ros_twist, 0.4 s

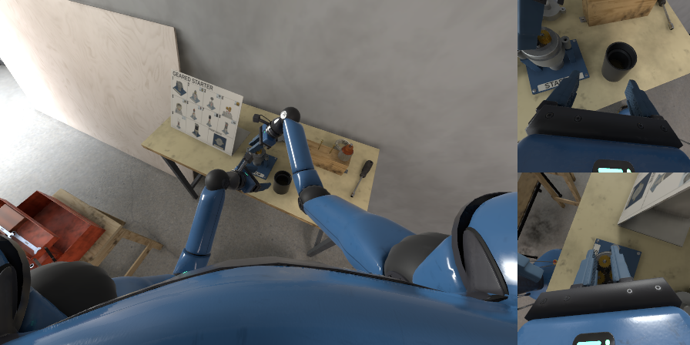R 624 -18 131, 4 64 -77, 100 -6 0, 26. L 464 -40 132, 38 -63 -67, -86 -52 0, 80. Base. Camera 98 -5 790, 51 -4 -86, -7 -100 0

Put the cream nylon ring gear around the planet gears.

right_twist: {linear: {x: 0.031, y: -0.052, z: 0.059}, angular: {x: 0.00, y: 0.00, z: -0.13}}
right_gripper: {position: 0.026}
left_twist: {linear: {x: 0.000, y: 0.000, z: 0.000}, angular: {x: 0.00, y: 0.00, z: 0.00}}
left_gripper: {position: 0.080}
cmd_vel: {linear: {x: 0.000, y: 0.000}, angular: {z: 0.000}}
